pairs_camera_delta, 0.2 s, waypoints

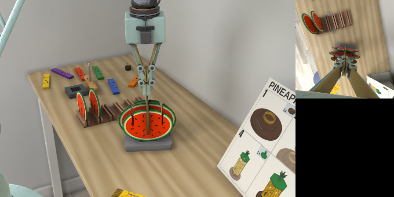R -3 -34 1268, 2 89 45, 100 -4 3, 0. Base. Camera 737, -2 -89 -45

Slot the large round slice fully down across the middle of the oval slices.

position x=+0 y=+4 z=+2 | base forward=-1 left=+0 turn_left=+0.0
